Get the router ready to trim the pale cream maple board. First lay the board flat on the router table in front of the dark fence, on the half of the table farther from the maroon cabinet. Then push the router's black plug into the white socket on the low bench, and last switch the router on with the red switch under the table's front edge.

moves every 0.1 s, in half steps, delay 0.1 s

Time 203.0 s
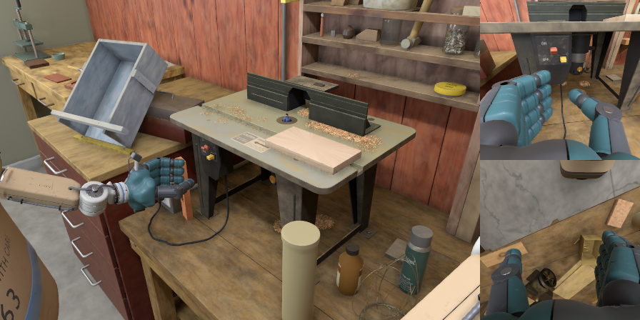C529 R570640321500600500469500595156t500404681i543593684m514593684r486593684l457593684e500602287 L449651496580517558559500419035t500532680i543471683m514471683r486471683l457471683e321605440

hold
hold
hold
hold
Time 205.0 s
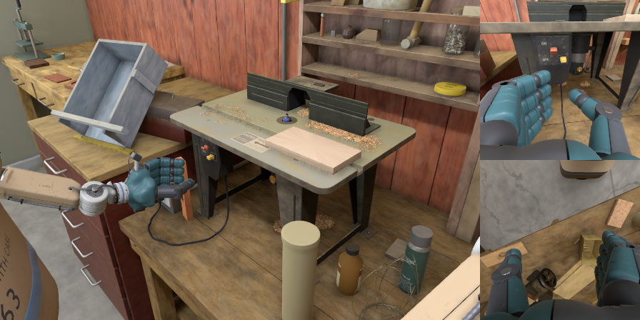C529 R570640321500600500469500595156t500404681i543593684m514593684r486593684l457593684e500602287 L449651496580517558559500419035t500532680i543471683m514471683r486471683l457471683e321605440

hold
hold
hold
hold
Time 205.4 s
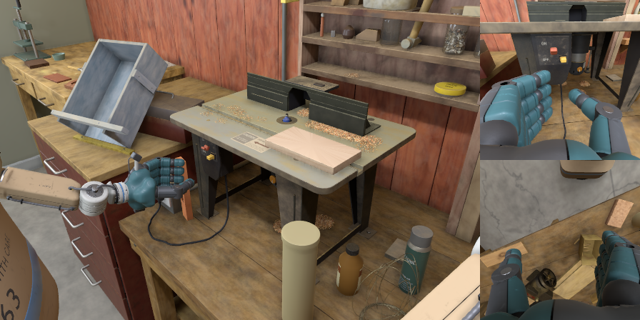C529 R570640321500600500469500595156t500404681i543593684m514593684r486593684l457593684e500602287 L449651496580517558559500419035t500532680i543471683m514471683r486471683l457471683e321605440

hold
hold
hold
hold
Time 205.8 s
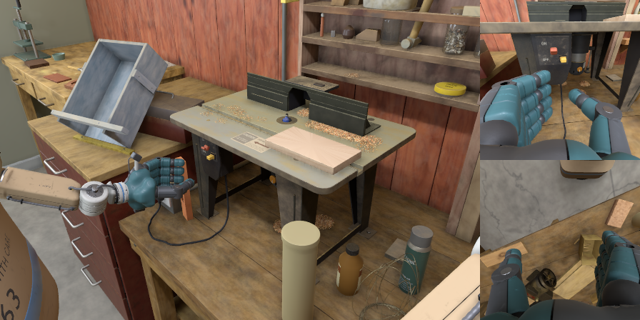C529 R570640321500600500469500595156t500404681i543593684m514593684r486593684l457593684e500602287 L449651496580517558559500419035t500532680i543471683m514471683r486471683l457471683e321605440

hold
hold
hold
hold
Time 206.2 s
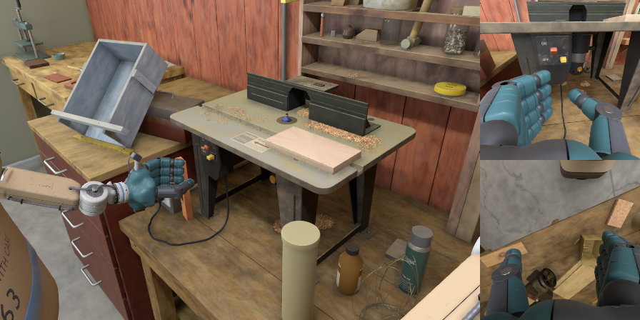C529 R570640321500600500469500595156t500404681i543593684m514593684r486593684l457593684e500602287 L449651496580517558559500419035t500532680i543471683m514471683r486471683l457471683e321605440

hold
hold
hold
hold
